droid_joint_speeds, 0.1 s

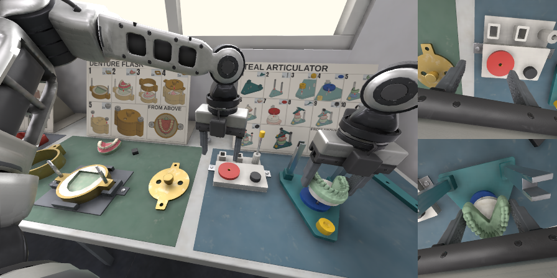R joints 124 32 -115 106 116 -78 57, 411 -119 65, 0 -1 -100, 14 -99 1, 72. L joints 129 34 -118 108 119 -78 70, 400 128 82, 0 0 -100, 12 -99 0, 73. Torso joints 235. Base. Camera 121 36 326, 75 33 -57, 40 -91 0

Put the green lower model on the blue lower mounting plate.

[-0.02, -0.03, 0.00, -0.01, -0.01, 0.02, 0.02, 0.44, 0.00, 0.01, 0.00, 0.01, 0.00, 0.00, 0.00, 0.34, 0.000, 0.000, 0.000, 0.00]
